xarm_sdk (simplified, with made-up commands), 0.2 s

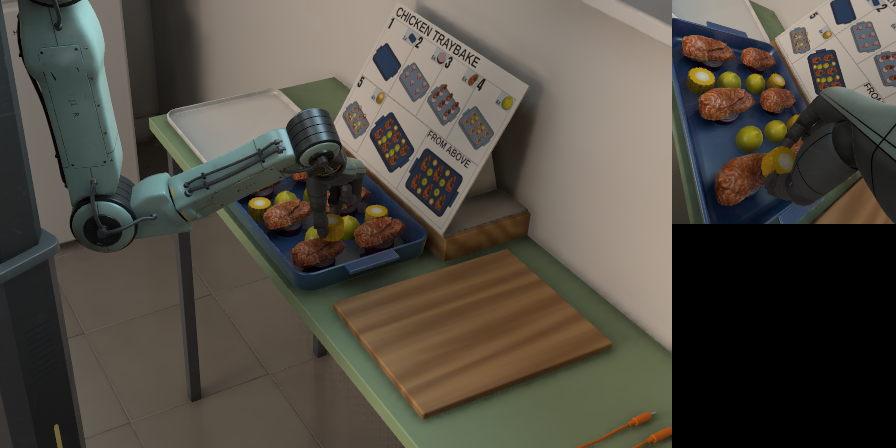R 430 -186 948, 0 -1 -100, 94 33 0, 21, tips 19 28 149, 20 84 149, 8 54 76, -13 52 67. Base. Camera -662 -1079 1900, 64 52 -56, 64 -77 2
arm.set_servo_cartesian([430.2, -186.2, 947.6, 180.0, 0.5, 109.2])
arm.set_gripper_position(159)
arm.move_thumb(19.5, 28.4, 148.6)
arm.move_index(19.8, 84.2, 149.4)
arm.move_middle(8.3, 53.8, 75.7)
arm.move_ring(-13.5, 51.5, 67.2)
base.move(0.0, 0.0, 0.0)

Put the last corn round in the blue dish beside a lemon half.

arm.set_servo_cartesian([419.0, -139.1, 945.5, 180.2, -0.1, 115.2])
arm.set_gripper_position(47)
arm.move_thumb(19.7, 37.0, 146.6)
arm.move_index(20.9, 75.5, 147.9)
arm.move_middle(8.3, 52.9, 76.4)
arm.move_ring(-13.5, 51.1, 67.2)
